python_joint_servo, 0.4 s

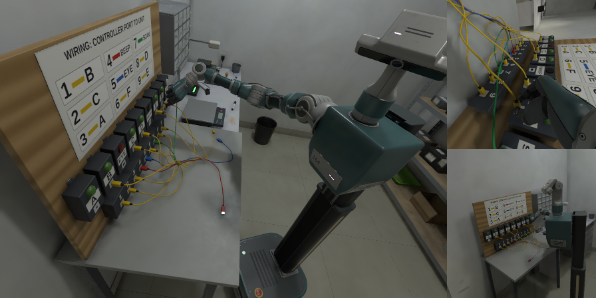R joints 6 68 18 61 107 -69 -123, 507 -634 1002, 67 -28 -69, 39 92 0, 3, tips 16 33 123, 16 57 125, 7 45 63, -10 43 56, -22 42 51. Torso joints 731. Base. Camera 610 337 1562, -32 -69 -65, -94 30 15
arm.servo_j([0.111, 1.182, 0.319, 1.057, 1.871, -1.208, -2.154])
arm.gripper.move(0.003)
arm.move_thumb(0.016, 0.033, 0.123)
arm.move_index(0.016, 0.057, 0.125)
arm.move_middle(0.007, 0.045, 0.063)
arm.move_ring(-0.010, 0.043, 0.056)
arm.move_little(-0.022, 0.042, 0.051)
torso.move(0.731)
base.move(0.000, 0.000, 0.000)

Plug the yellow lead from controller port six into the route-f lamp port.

arm.servo_j([0.204, 1.184, 0.242, 1.005, 1.865, -1.217, -2.172])
arm.gripper.move(0.000)
arm.move_thumb(0.016, 0.046, 0.120)
arm.move_index(0.018, 0.045, 0.121)
arm.move_middle(0.007, 0.044, 0.064)
arm.move_little(-0.021, 0.041, 0.052)
